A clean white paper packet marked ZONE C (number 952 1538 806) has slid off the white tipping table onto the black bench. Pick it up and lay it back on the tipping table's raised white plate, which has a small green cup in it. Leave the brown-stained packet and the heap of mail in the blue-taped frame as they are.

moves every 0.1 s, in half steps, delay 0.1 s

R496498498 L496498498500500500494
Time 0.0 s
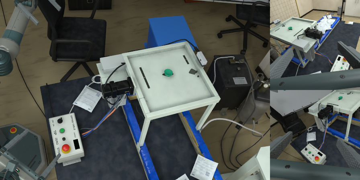C556 R439737352530548582581533451128e359765288 L420733508572542445441497420128e368778587

L504510497503500504500
L515530496504498509500
L532562494510496516500
L549592491515494523500
L561612490519494529500
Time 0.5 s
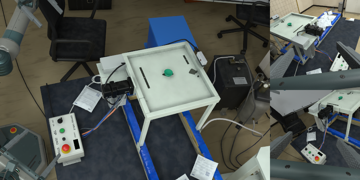C556 R439737352530548582581533451128e359765288 L423739508570547447442496419122e370779587

L567624491520494532500
L566628493518494531500
R496498500 L563630494517494529500
L561630494517494529500
L558630495515494528500
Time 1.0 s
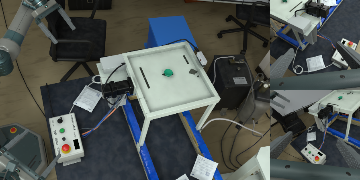C556 R439737352530548582581533451128e359765288 L438766506559569458446494416122e373782587

L555632496513494527500
L554634495513496524500
L550634498511496523500
L547634499509496522500
L545634500508496520500e515498496
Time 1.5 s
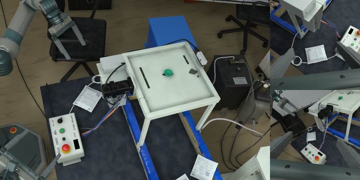C556 R439737352530548582581533451128e359765288 L450794506546582466450492414122e373780587

L543636499506498519500
L538636499507498517500
L534638499505498516500
L529638496506498514500
L523640494505498512500
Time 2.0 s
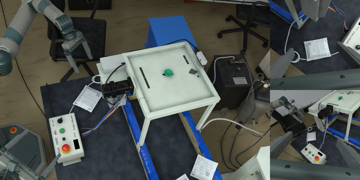C556 R439737352530548582581533451128e359765288 L457819505536588469452489413122e375780586

L517640488506496510500e540506491
L510640485507496508500e546510489
L502640479506498505500e549512486
L495638475507498504500e552514486
L488638470509498500500e561520481
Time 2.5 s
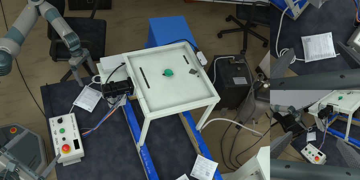C556 R439737352530548582581533451128e359765288 L460851502530592474455490411122e385781584

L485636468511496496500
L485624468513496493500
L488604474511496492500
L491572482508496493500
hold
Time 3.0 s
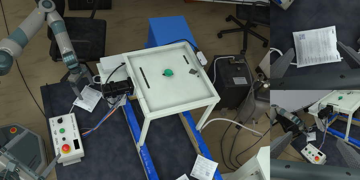C556 R439737352530548582581533451128e359765288 L458875497534592482457499410122e396786580

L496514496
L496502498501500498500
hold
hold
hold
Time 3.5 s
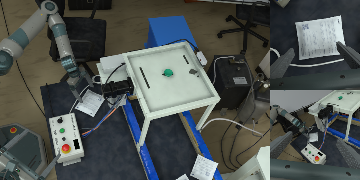C556 R439737352530548582581533451128e359765288 L458877497535592483458500409122e398787579

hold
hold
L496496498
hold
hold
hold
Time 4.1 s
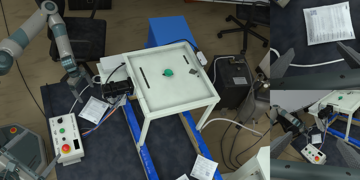C556 R439737352530548582581533451128e359765288 L458877496535592483458500409122e398787579

L515496461
L532498422
L547504392
L552514387
L548528412501498498500
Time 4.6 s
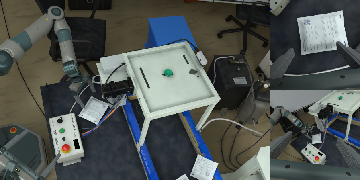C556 R439737352530548582581533451128e359765288 L464877483535592483458500409122e412795571

L538540441
L529546470
L519542485
L511536492e516514486
L506528496e512506490
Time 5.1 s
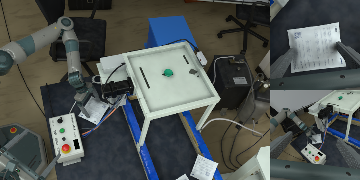C556 R438737352530548582581533451128e359765288 L471886475536592484458500409122e421802564

L504520497
L503516499
hold
hold
L500508500
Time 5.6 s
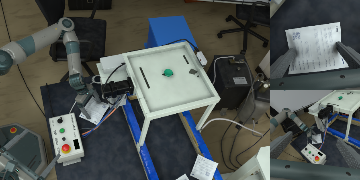C556 R438737352530548582581533451128e359765288 L471888475536592484458500409122e422802563

hold
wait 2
L500506500500500500490
L500506500500500500490
L497506501500500500490
L497506501500500500490
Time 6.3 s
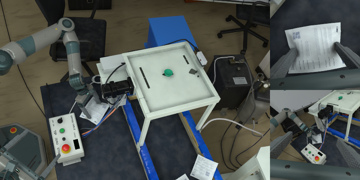C556 R438737352530548582581533451128e359765288 L472888474536592483458500409103e422802563

L497506501502500501490
L497506501501500503490
L497506501501500503490
L497506501500500500490
L496506503500500500490
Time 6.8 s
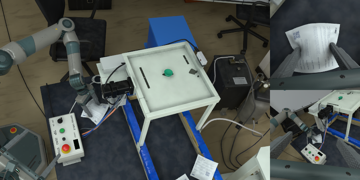C556 R438737352530548582581533451128e359765288 L472888474536592484458500409087e422803563

L496506503500500500490
L496506503502500501490
L497506501502500501490
L497506501501500503490
L497506501499500502490
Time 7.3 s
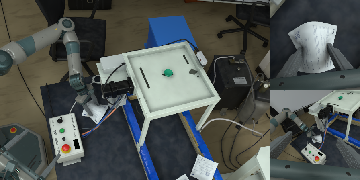C556 R438737352530548582581533451128e359765288 L472888474536592484458500409062e422803563

L497504501499500502490
L496504503500500500490
L497506501502500501490
L496506500502500501490
L496506500502500501490
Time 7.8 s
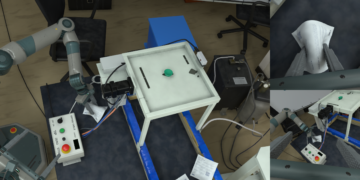C556 R438737352530548582581533451128e359765288 L472888474536592483458500409045e422802563

L496504500500500500490
L496504503500500500490
L496504503499500502490
hold
L497500501
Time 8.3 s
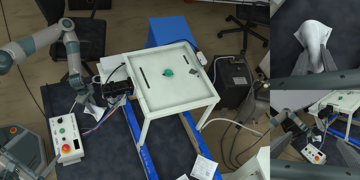C556 R438737352530548582581533451128e359765288 L472888474536592483458500409030e422802563

hold
hold
hold
L498498499500500500500
hold
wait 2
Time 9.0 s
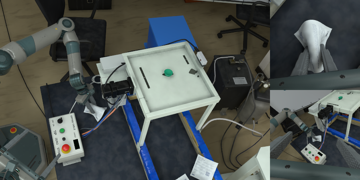C556 R439737352530548582581533451128e359765288 L472888474536592483458500409029e422802563

hold
L496488503
L494476504502500501500
L488452512503500504500
L478430518505500507500
L459404520507500513500
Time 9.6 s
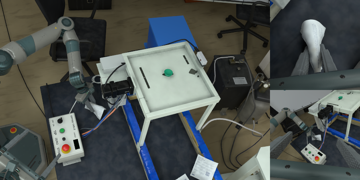C556 R439737352530548582581533451128e359765288 L470882476534593484458500409028e421800565

L442390518510502516500
L439392506509502518500
L445408495507502517500
L461438489
hold
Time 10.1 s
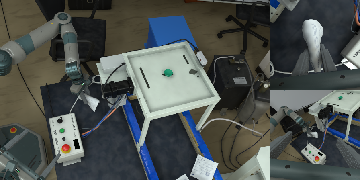C556 R439737352530548582581533451128e359765288 L461863477525596489457500410028e420795566

L488486496503500504500
hold
hold
L498498499
L494488495499500502500
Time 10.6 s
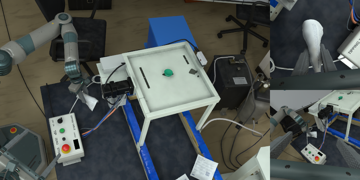C556 R439737352530548582581533451128e359765288 L459862476523597490457501410028e421795565

L484472483500500504500
L473446464501500507500
L461424443502498510500
L456406422501498512500e579486427
L458398410499498511500
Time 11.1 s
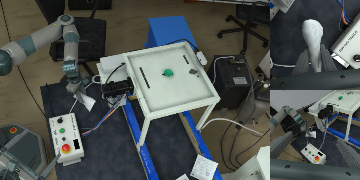C556 R439737352530548582581533451128e359765288 L455851469518598490458498409028e428795559

L466394403497498510500
L474394400496496507500
L484394398494496504500
L492394395493496501500e571454392
L500392397491496500500
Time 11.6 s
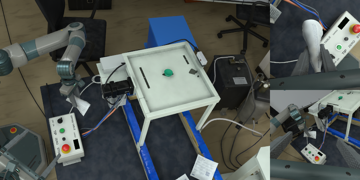C556 R439737352530548582581533451128e358765288 L450830449514598487460494409028e445788539

L508390399492494498500
L516390401491494496500
L524390402492492494500e532420404
L534390405490492493500e522418415
L540388410491492491500e514416422
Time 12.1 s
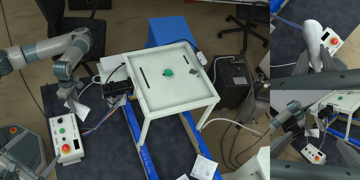C556 R439737352530548582581533451128e359765288 L454809429517597482464490407028e453774519

L549386415489490490500e504412428
L557386421490488488500e499414430
L569388429491486487500
L579390441492486485500e492426440
L591394456494484486500e486426451
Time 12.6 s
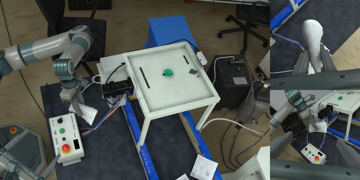C556 R438737352530548582581533451128e358765288 L465789414524595479470487406028e454760507

L605398472496482485500e484432456
L614406490496480485500
L623416508499478484500
L629428524501476485500
L633440537503474486500
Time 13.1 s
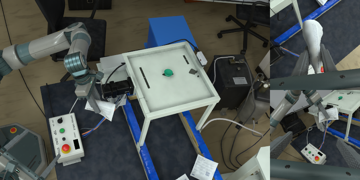C556 R438737351530548582581533451128e358765288 L489769410536591482483487402028e451746497

L636452550504474487500
L636462559504474487500
L636472568506476487500
L634480571506476487500
L632490577508474488500
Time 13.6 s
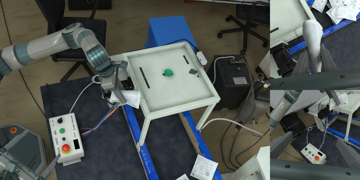C556 R439737352530548582581533451128e358765288 L516761421544589491499491400028e450743491

L633498579508474488500
L630510580508474488500
L626522583510472489500
L621538580510470489500
L613558578512468488500
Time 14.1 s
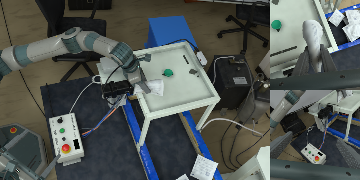C556 R439737352530548582581533451128e358765288 L542763436550587505517496402028e451744482

L594572567512470490500
L567580549509476491500
L539576530505484494500
L516568517
L504552511
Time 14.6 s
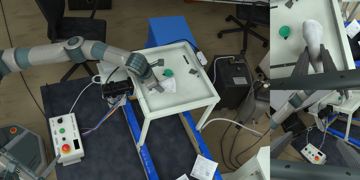C556 R439737352530548582581533451128e358765288 L556778445552584517532500405028e454751478

L498538504
L497524501
hold
hold
hold
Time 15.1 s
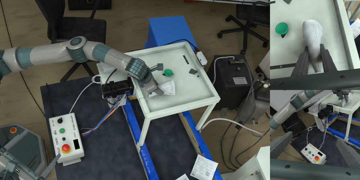C556 R439737352530548582581533451128e358765288 L556783445552584517532500405028e455754481

hold
hold
hold
L495498502
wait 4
L496498503500500500540
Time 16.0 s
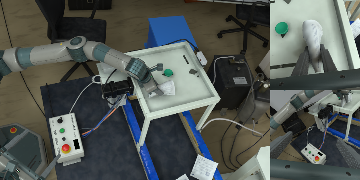C556 R439737352530548582581533451128e358765288 L556783445552584517532500405028e455754481

L496498503500500500540
L497498501500500500540
L496498500500500500540
L496498500500500500539
hold
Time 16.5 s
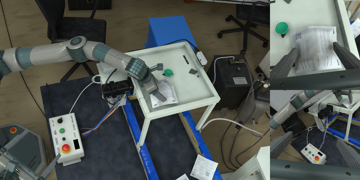C556 R439737352530548582581533451128e358765288 L556783445552584517532500405123e455754481

hold
hold
L497492501
L497476501
L490454502
L476428504
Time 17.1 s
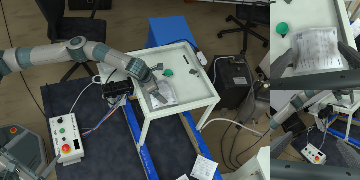C556 R439737352530548582581533451128e358765288 L556782445552584517532500405128e454753480

L453410510
L425398516
L405402520
L403412521
L415430518
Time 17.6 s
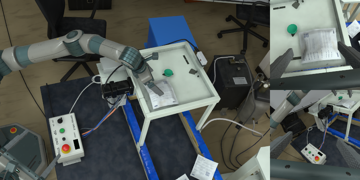C556 R438737352530548582581533451128e358765288 L544764447552583517532500405128e450744488

L445456511
hold
hold
hold
hold
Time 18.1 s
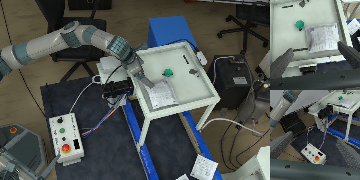C556 R439737352530548582581533451128e358765288 L536757449552584517532500405128e449741491

L495496502
hold
hold
hold
hold
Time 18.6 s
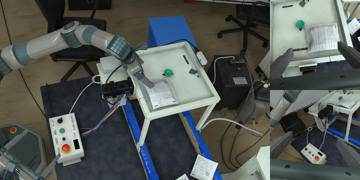C556 R439737352530548582581533451128e358765288 L536757449552584517532500405128e449741492

hold
hold
hold
hold
hold
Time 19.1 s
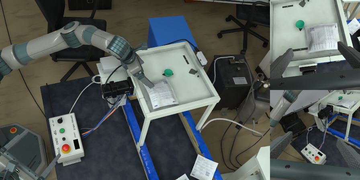C556 R439737352530548582581533451128e358765288 L536757449552584517532500405128e449741492

done
